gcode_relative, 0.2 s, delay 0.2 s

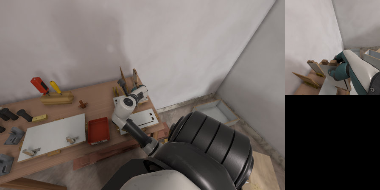R 400 -422 220, 73 -43 -54, -47 -88 7, 7, tips 16 35 124, 21 59 126, 4 57 125, -13 55 122, -27 54 110. Base. Head -49 48. Camera 45 -63 723, 44 -50 -75, -75 -66 0

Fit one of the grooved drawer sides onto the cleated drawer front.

G91 G1 X-39.8 Y-5.0 Z-5.4 A-0.1 B0.1 C0.6 S0.0
